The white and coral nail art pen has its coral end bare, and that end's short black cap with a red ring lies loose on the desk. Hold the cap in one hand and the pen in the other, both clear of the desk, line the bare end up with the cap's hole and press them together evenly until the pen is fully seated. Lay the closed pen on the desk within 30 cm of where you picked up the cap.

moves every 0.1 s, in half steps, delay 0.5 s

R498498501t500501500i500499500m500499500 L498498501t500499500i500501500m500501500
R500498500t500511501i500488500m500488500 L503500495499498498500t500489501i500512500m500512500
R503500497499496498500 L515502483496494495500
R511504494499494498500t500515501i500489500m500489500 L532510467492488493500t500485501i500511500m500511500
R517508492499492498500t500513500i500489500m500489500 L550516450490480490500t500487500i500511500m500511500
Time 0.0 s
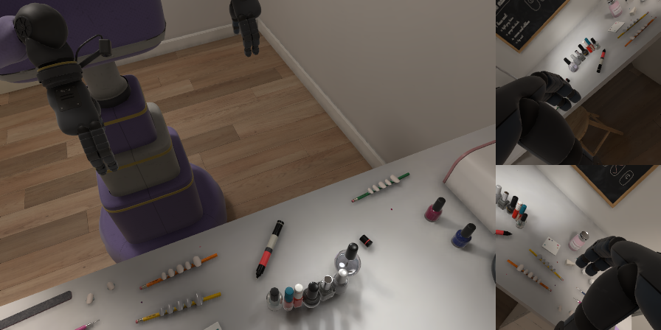C550 R429608359500600500538500407083t517489604i526592607m507592607e345580390 L490613448500600500463500593082t517511604i526408607m507408607e462579541

R524508491499490498500t500513500i500488500m500488500 L562520437487476487500t500487500i500512500m500512500
R525510490497488500500t500506500i500488500m500488500 L567522431486474486500t500494500i500512500m500512500
R524510488497488500500t500505500i500495500m500495500 L569522429486474486500t500495500i500505500m500505500
R524510488499488498500t500503500i500496500m500496500 L569522429486474486500t500501500i500501500m500500499
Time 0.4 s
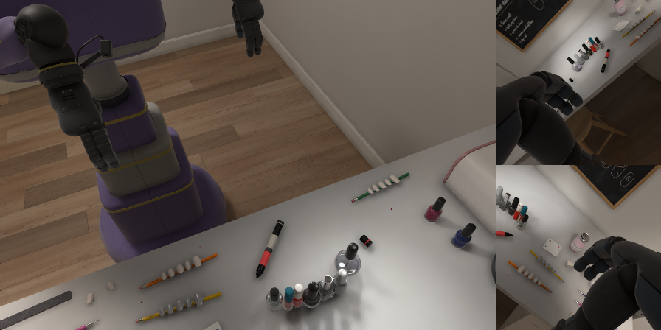C550 R430609358501600500539499408067t517499605i526582607m507582607e346580390 L492613445503600498460503592067t517501605i526418607m507418607e462581539

R524510488497488497500t500505499i500497499 L569522429486474486500t500490499i500506498m500503499
R524510488497488497500t501516497i500488497m500494498 L569524429486474486500t500497500i500503500m500503500
R525508490499488498500t500506500i500494499m500497500e519482492 L569524429486472486500t501488498i500510498m500506499
R527510489497488500500t500498501i500501500m500501500e519474485 L569524429486472486500t500499500i500501500m500500501e501514402
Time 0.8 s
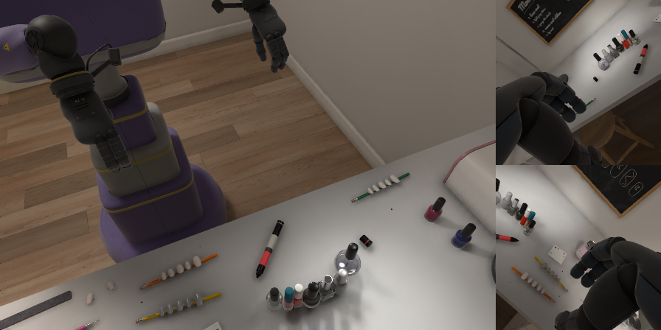C550 R435611356501600498546498411042t517511606i526569607m507569607e349578390 L507619430512599490445516582042t517489606i526431607m507431607e462591525

R526510487496488498500e519472485 L570524428485474484500t500503500i500499500e522500413
R524510488497488497500e518472488 L570522428485474484500i500497501m500497501e534492414
R522508490499488498500t500497500e521472488 L569522432486474486500e537484412
R522508490499488498500e524470491 L564522436486474486500e532480405
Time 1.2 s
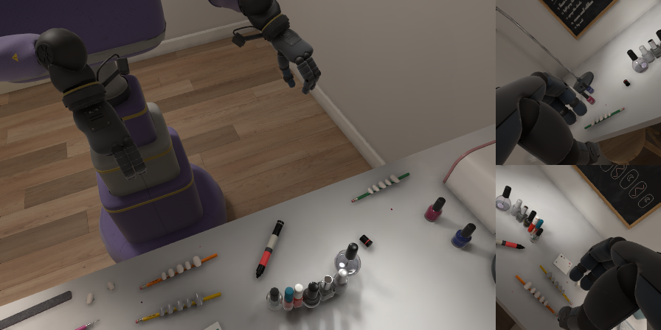C550 R442614353502600497554497416027t517520604i526563606m507563606e352576390 L523624414525595483433529568033t517484605i526435606m507435606e460599505

R518506491499490498500e521476494 L551516446488480489500e526476417
R511504494499494498500e516482497 L534510462492486491500e521478437
R504500499e510490500 L518502481496492495500e513484462
L503498495
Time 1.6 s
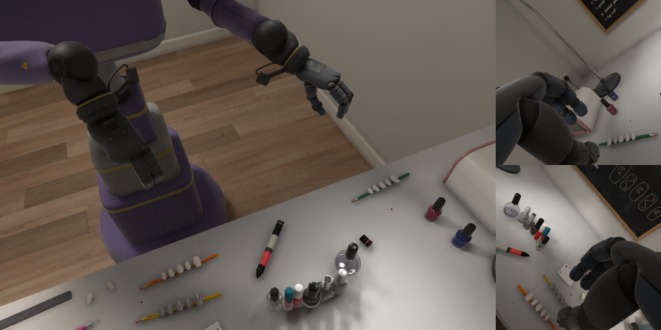C550 R448617350504600496562494421034t517516606i526566606m507566606e357571387 L539630398538590479424543549034t517485605i526435607m507435607e464600485

hold
hold
L498496501
hold
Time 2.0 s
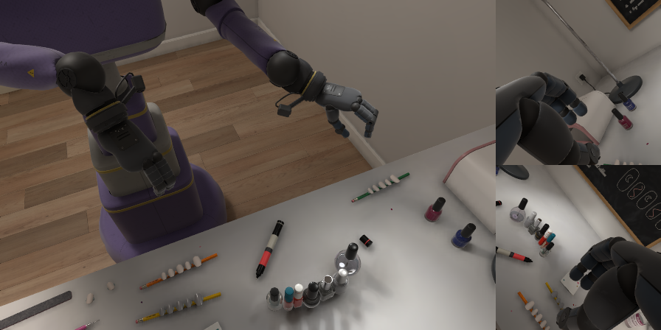C550 R452619348504600495566493425036t517514606i526566606m507566606e361565385 L550633387548585479422552535036t517486605i526434607m507434607e469595469

hold
R494494502 L497492503
hold
hold
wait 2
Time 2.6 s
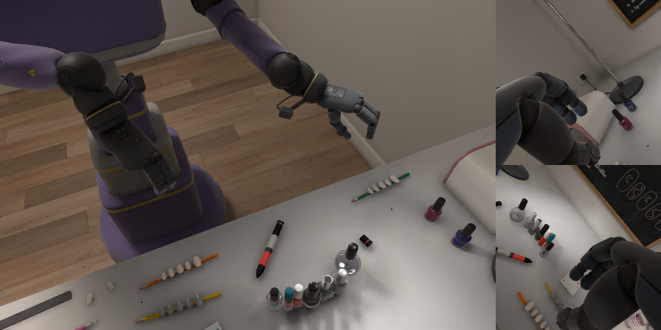C550 R452619348505600495566493425036t517514606i526566606m507566606e361565385 L550633387548585479422552535036t517486605i526434607m507434607e470595467

hold
L497494503
Re500504497 Le499508498
R497496503
Re498508494 Le502514499
Re499510493 L498494501499500498500e503516500
Re499512493 Le504518502
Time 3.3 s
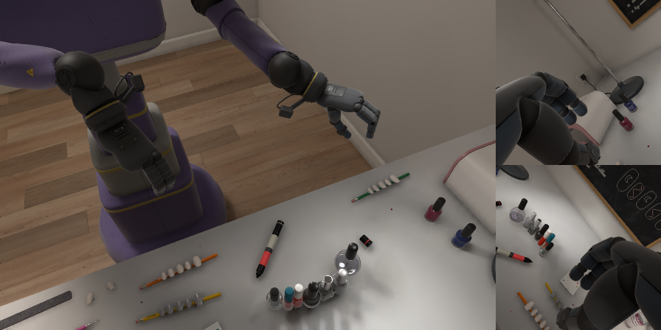C550 R451618348505600495566493425036t517514606i526566606m507566606e361565385 L550633387548585479422552535036t517486605i526434607m507434607e470595467

Re499512493 Le504518502
Re498514491 Le503522500
Re498516491 Le504524499
R497496500e500518490 Le506526501
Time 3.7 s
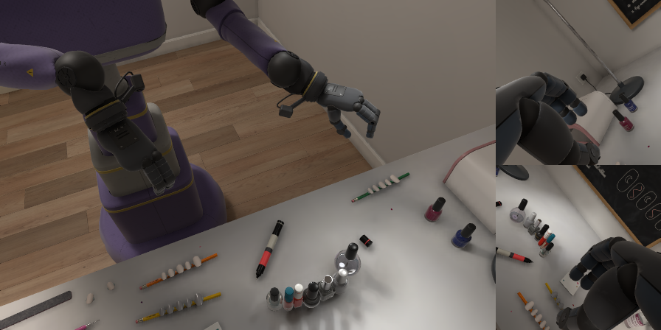C550 R451618348505600495566493425036t517514606i526566606m507566606e360566384 L550633387548585479422552535036t517486605i526434607m507434607e470597467

Re498518488 Le506528501
Re498520488 Le507530499
Re498522488 L498494501e507530499
R497496503e500522487 Le509532498
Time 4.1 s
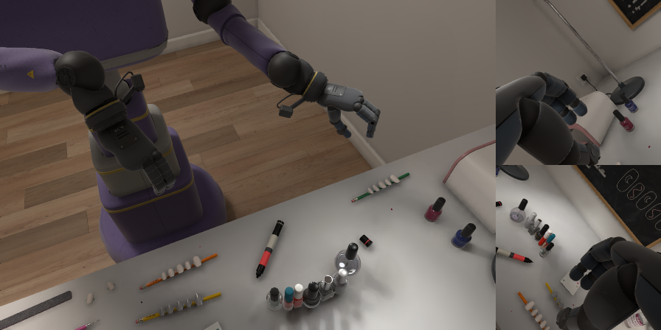C550 R452618348505600495566493425036t517514606i526566606m507566606e359570382 L550633387548585479422552535036t517486605i526434607m507434607e470601469

Re499524486 Le509534498
Re502524486 Le509536498
Re502526486 Le510536497
Re502526486 Le511538494
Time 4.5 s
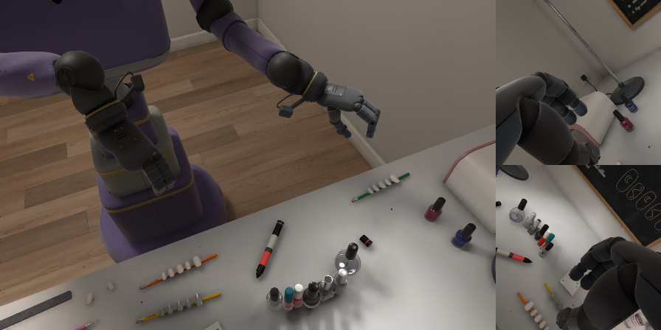C550 R451618348505600495566493425036t517514606i526566606m507566606e359574380 L550633387548585479422552535036t517486605i526434607m507434607e471608470

R498496501e503526485 Le511538494
Re503524485 L498494501e512538493
Re503526485 Le514536492
Re504526486 Le512536490
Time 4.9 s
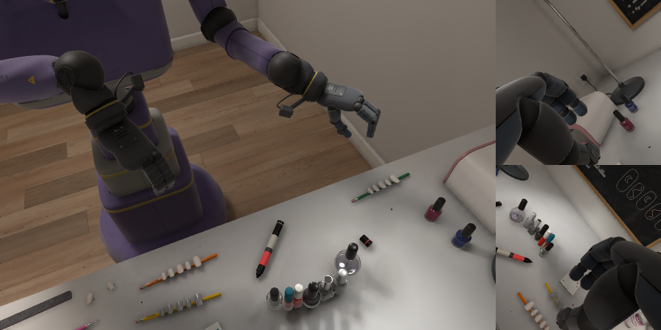C550 R451618348505600495566493425036t517514606i526566606m507566606e358579377 L550633387548585479422552535036t517486605i526434607m507434607e472615470

Re504526486 Le512536490
Re506524485 L498496501e514536489
Re506526485 Le516536487
Re506526485 Le514536486
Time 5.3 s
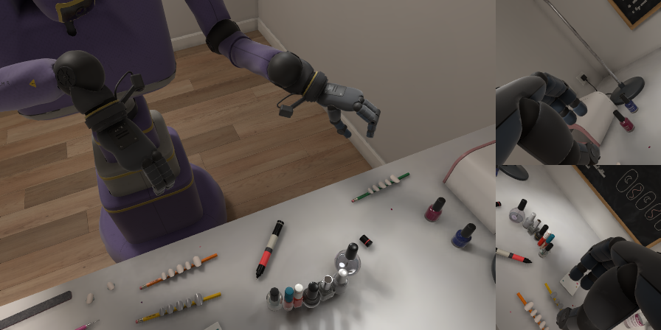C550 R452618348505600495566493425036t517514606i526566606m507566606e358585373 L550633387548585479422552535036t517486605i526434607m507434607e475624470

Re506524485 Le514534486
Re509524485 Le516534485
Re509524485 L498496501e517534483
R498496501e509524485 Le516534482
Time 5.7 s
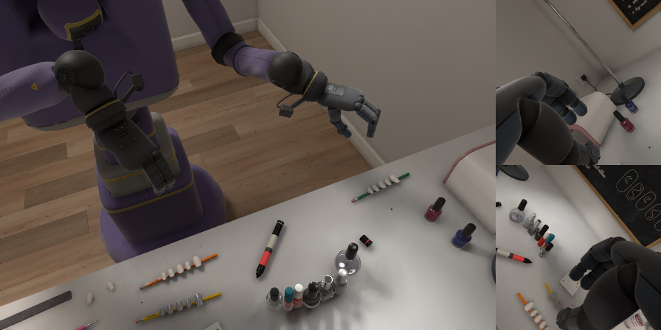C550 R451618348505600495566493425036t517514606i526566606m507566606e359591370 L550633387548585479422552535036t517486605i526434607m507434607e477632469

Re509524485 Le516532482
Re510524487 Le518532481
Re512524486 Le518532481
Re512522486 Le519532479
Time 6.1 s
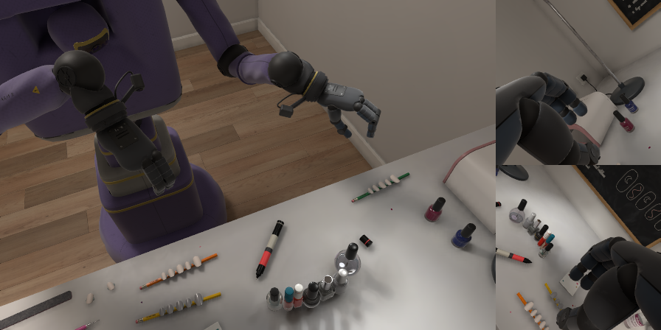C550 R451618348504600495566493425036t517514606i526566606m507566606e360596367 L550632387548585479422552535036t517486605i526434607m507434607e480640466

Re510522484 Le521532478
Re512524486 L497496500e521532475
Re513524484 Le521530475
Re513522484 Le521530475
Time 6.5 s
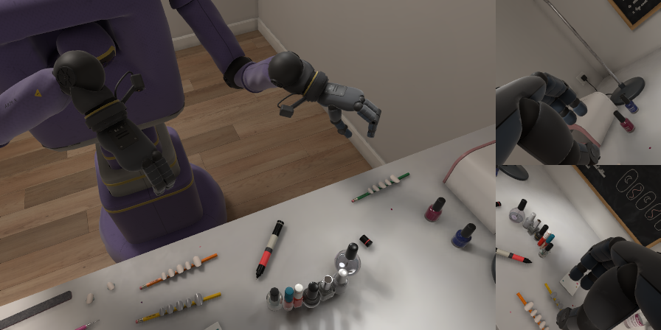C550 R451618348504600495566493426036t517514606i526566606m507566606e362602363 L550633387548585479422552535036t517486605i526434607m507434607e484648463

Re513522484 Le521528475
Re514522486 Le521528472
Re514522486 Le523526471
R497498500e514522486 Le524526473
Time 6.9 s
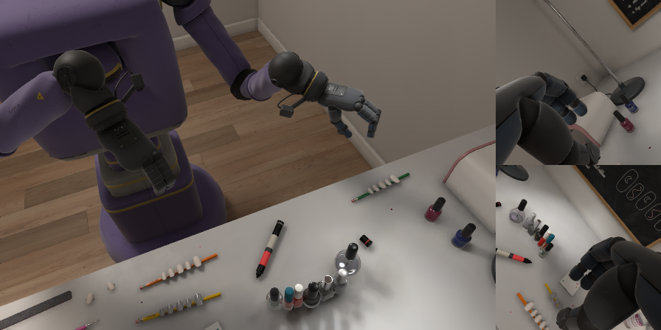C550 R452618348505600495566493426036t517514606i526566606m507566606e365607360 L550633387548585479422552535036t517486605i526434607m507434607e488655459

Re514520486 Le524524473
Re513518487 Le520522474
Re512516490 L498496501e517518476
Re511514491 Le517516479
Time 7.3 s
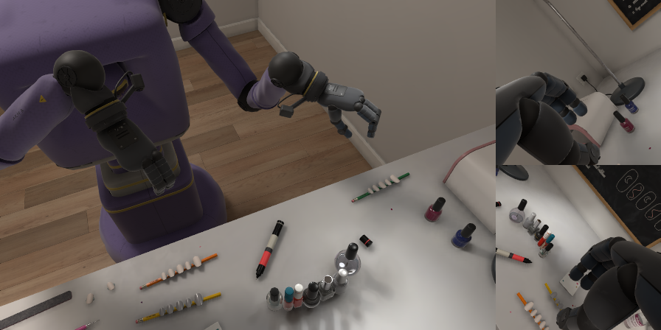C550 R451618348504600495567493426036t517514606i526566606m507566606e368611357 L550633387548585479422552535036t517486605i526434607m507434607e493662454

Re509514492 Le516514482
R498500501e509512492 Le515512483
Re508510494 L497498500e512512483
Re508510494 Le510510484
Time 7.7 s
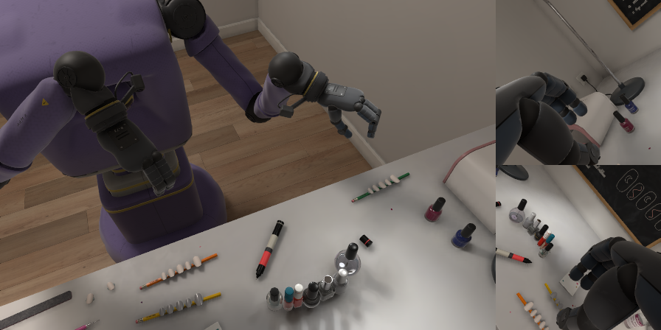C550 R451618348504600495567493426036t517514606i526566606m507566606e371616354 L550633387548585479422552535036t517486605i526434607m507434607e497667448

Re506510495 Le510508487
hold
Re505508496 L498498501e505506491
Le505506491
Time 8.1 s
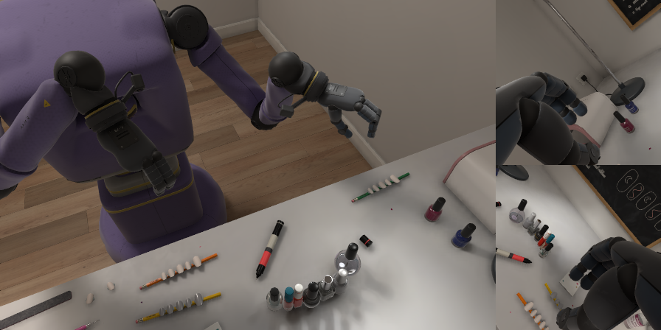C550 R451618348504600495567493426036t517514606i526566606m507566606e373618352 L550633387548585479422552535036t517486605i526434607m507434607e501670444

hold
hold
hold
hold
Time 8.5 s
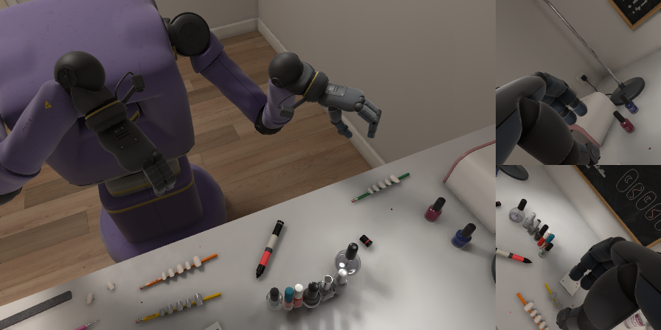C550 R451618348504600495567493426036t517514606i526566606m507566606e374620351 L550633387548585479422552535036t517486605i526434607m507434607e503672442

L497500500
L498502494501496504500
L499504486501492507500
L499508473501484514500
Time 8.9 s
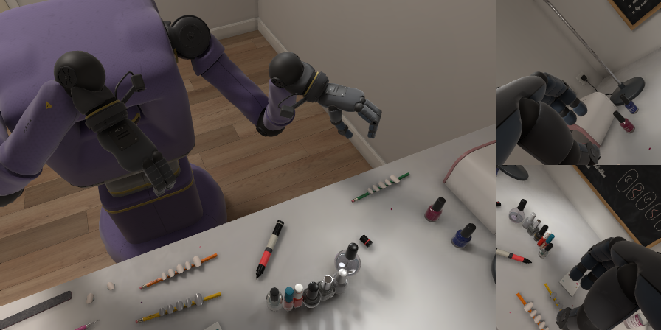C550 R451618348504600495567493426036t517514606i526566606m507566606e375620351 L550633387548585479422552534036t517486605i526434607m507434607e504673441

L501514463502478519500
L502516458502474522500
L502516455502472522500
L501516453503474523500
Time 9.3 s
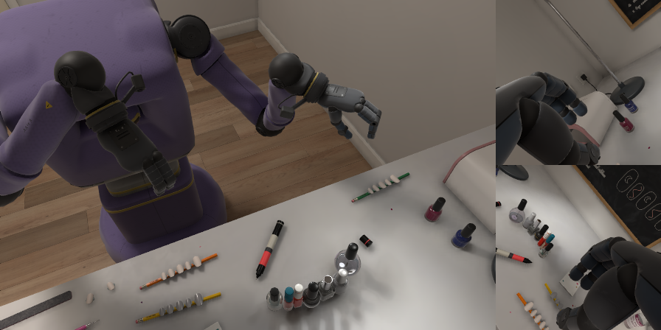C550 R451618348504600495567493426036t517514606i526566606m507566606e375620351 L550633386547586480421551534036t517486605i526434607m507434607e504672440

L501516456502474524500
L501516456500472523500
L502518455502472522500e480462439
L502518455503474523500
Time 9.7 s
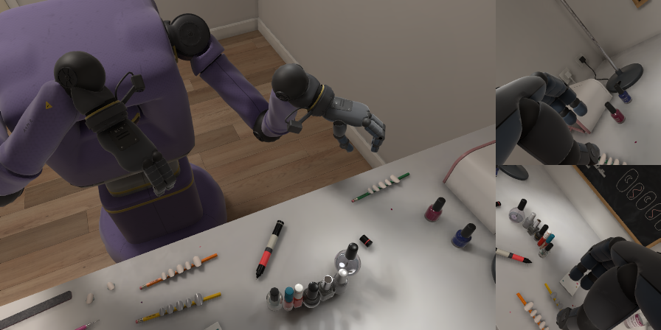C550 R451618348504600495567493426036t517514606i526566606m507566606e375620351 L551637379538592487411540521036t517486605i526434607m507434607e502668430

L501518456502474524500
L501522460501476520500
R497498503 L501532463503480516500
L500546472500488510500
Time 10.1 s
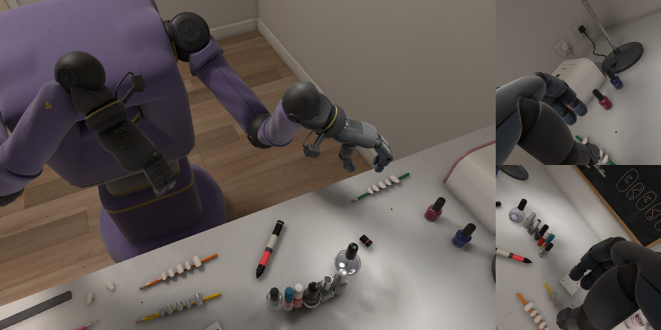C550 R451618348504600495567493426036t517514606i526566606m507566606e375620351 L551641369522597495403522502036t517486605i526434607m507434607e499661418

L500556477499494506500
L498564481
L497560484
L497546490
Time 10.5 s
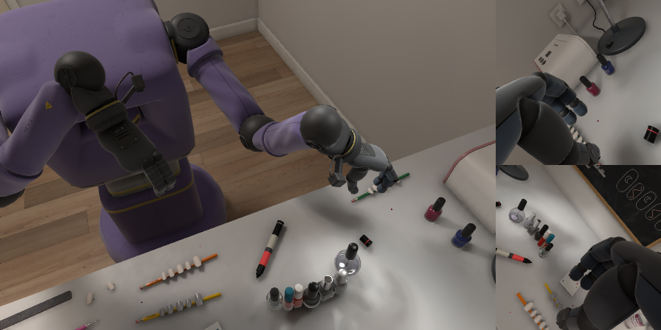C550 R451618348504600495567493426036t517514606i526566606m507566606e375620350 L552647359505600500402505483036t517486605i526434607m507434607e496651407

L498528494
L497512500
hold
hold
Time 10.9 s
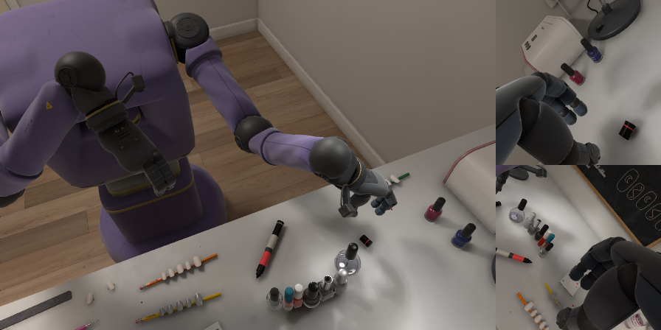C550 R452618348504600495567493426036t517514606i526566606m507566606e375621350 L552659353499600501403500477036t517486605i526434607m507434607e493651405

L501500494
L506506488
L512512480499498498500
L514518476499496498500
